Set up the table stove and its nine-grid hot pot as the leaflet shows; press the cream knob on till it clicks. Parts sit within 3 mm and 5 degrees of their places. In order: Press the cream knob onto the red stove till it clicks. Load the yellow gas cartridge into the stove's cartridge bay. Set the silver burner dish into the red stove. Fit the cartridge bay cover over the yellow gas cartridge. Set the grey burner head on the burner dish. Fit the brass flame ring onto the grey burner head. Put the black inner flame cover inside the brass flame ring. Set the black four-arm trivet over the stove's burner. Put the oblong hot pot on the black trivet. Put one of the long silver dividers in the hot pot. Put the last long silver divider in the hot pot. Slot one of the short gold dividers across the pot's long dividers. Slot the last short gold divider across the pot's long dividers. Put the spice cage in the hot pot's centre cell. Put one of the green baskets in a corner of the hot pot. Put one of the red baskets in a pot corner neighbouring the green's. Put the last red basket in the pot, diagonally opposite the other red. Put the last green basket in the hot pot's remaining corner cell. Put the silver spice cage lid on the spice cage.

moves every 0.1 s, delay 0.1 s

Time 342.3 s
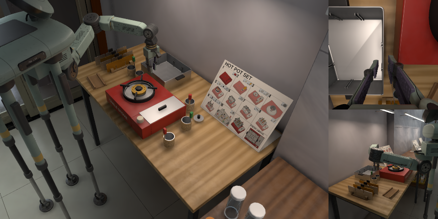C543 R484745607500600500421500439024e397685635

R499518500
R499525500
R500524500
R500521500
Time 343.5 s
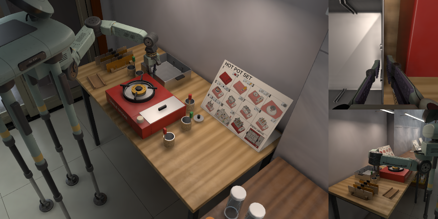C543 R483757607500600500421500439013e398691636

hold
hold
hold
hold
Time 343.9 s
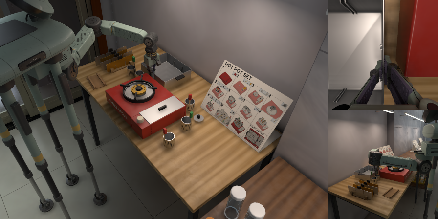C543 R484757607500600500421500439003e398691636

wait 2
R500488500
R499474499
R498456495
R496445491
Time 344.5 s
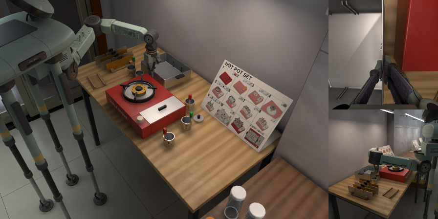C543 R483751606498600498421497439005e398689636

R491436482
R486437473
R481445463
R476458457e492480494
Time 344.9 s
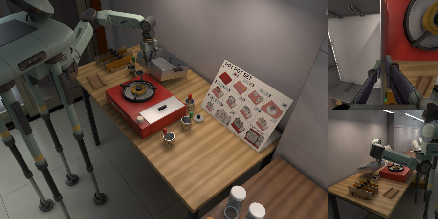C543 R479728598498600498421497439010e397678632

R472471449e498494498
R470480445e501496498
R468488441e502490495
R467492440e509493494
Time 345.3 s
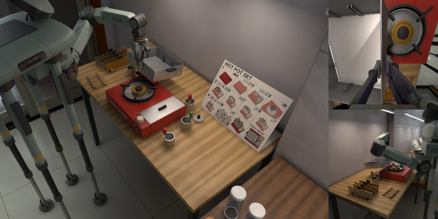C543 R467718577498600499421498439009e396673631

R466495438e517497493
R467497440e521496490
R468498443e528499487
R470499447e530497485
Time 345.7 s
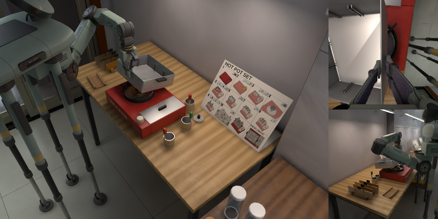C543 R454717553498600499421498438009e402671627

R477502459e528501487
R485504472501501498500e524505489
R493503485e516507494
R498500494e507502497
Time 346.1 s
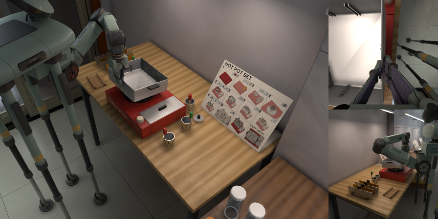C543 R445718538499600499421498439005e414672622

Re501498499
R500498500502500497500
R500498500502500496500
hold
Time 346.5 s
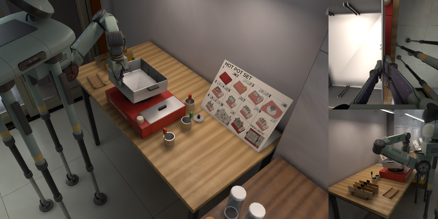C543 R445719537499600499421498439005e416674622

hold
R500503500506501493500
R500509500509501489500
R499510500
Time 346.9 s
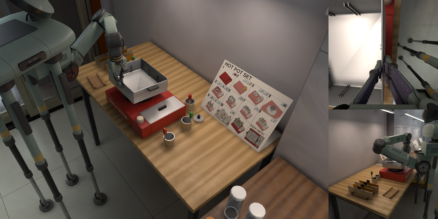C543 R445721537504600502420504440006e416673621

R499506500
R500503500499500501500
R501502500496500504500
R501502500496500504500
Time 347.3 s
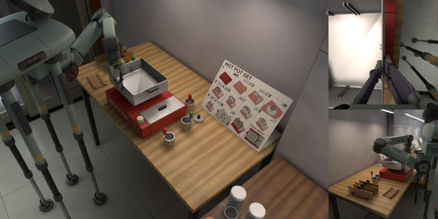C543 R445724537505600503420506440004e416672621

hold
hold
R500495500503500495500
R500489500506500492500
